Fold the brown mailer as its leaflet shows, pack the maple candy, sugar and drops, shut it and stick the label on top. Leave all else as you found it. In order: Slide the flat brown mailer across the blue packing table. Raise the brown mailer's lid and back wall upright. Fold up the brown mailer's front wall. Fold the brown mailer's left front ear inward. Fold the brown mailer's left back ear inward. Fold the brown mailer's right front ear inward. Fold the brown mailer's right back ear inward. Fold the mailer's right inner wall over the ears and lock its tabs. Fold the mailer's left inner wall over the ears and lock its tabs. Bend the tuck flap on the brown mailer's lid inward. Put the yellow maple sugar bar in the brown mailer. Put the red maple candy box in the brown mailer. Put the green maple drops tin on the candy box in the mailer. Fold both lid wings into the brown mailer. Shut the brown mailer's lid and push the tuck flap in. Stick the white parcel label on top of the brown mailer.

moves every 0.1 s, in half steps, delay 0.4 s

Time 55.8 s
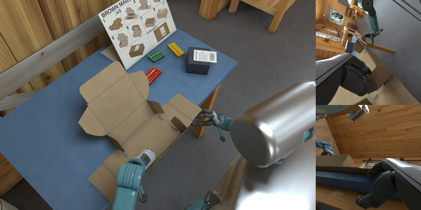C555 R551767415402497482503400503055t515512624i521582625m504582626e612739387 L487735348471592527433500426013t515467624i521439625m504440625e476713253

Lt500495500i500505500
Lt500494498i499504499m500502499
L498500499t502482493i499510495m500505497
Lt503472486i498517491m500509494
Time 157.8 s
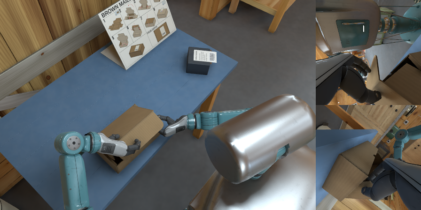C555 R502728390418512556443499418006t513536623i516556625m503557626e624723396 L476710357529567569408499540056t515489624i521418625m504418626e456707277

R527486526474500473500t500492500i502504501m501510500
R521484529476500474500i501498501
R518484530474500473500i501498501
R506486535474500473500
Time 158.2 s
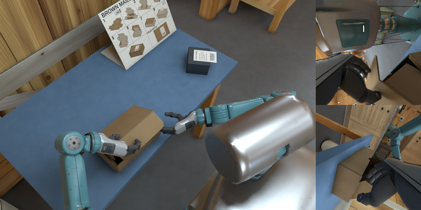C555 R512727391422535552443496418051t515514624i519585624m504577625e631712403 L476710357529567569408499540056t515489624i521418625m504418626e456707277

R487490543474500473500 Lt500500501
R464494551473500474500
R442498558470500475500
R429500562469500477500 Lt500499500
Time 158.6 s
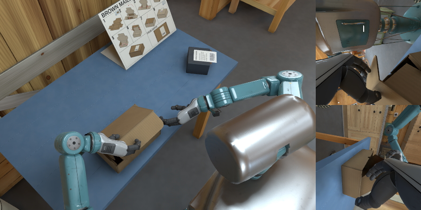C555 R516725396432559544441492419060t515509624i521585625m504584626e631695413 L476710357529567569408499540056t515489624i521418625m504418626e456707277

R426502563469500477500
R425502565469500477500 Li500502500m500502500
R426504567471500478500 Lt501495499i500505500m500503499
R425506560474502477500 Lt501494499
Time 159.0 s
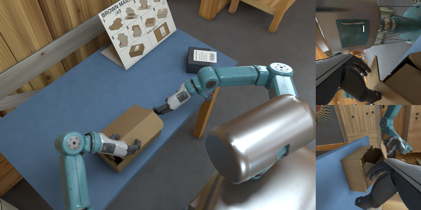C555 R508724407445578530440488421060t515509624i521584626m504584626e621692419 L476710357529567569408499540057t515489625i521418625m504418626e456707277

R426508549475502478500 Li500504500m500503500
R425510531476502481500 Lt500497500i500503500
R421516492480504483500 Lm500502500
R419522457485506485500 Lt500499500i500501500
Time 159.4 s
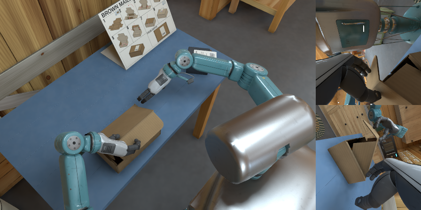C555 R493725420459590511438481424060t515509624i521584626m504584626e597695421 L476710357529567569408499540053t515488624i521420625m504420625e456707277

R420526437488506489500e419492460 L501502498500502500500i500501500m500501500
R424526430489506492500e426492456 L499502497501502503500
R427524428490504493500 L499504497501502503500
R436520428492502494500 L499504497501502503500
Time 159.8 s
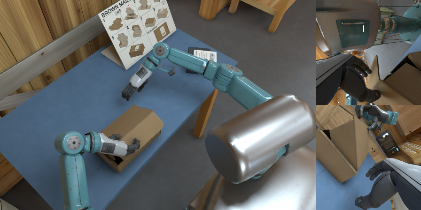C555 R476728421472596496435477428060t515509624i521584626m504584626e571691416 L476710357529567569408499540049t515486624i521423625m504422625e456707277

R453514435492500494500 L499504497501502503500m500501500
R473508443494498495500 L498504499503504504500
R489504451496496495500 L499506502503508508500
R498502465496496495500 L499510506505512512500
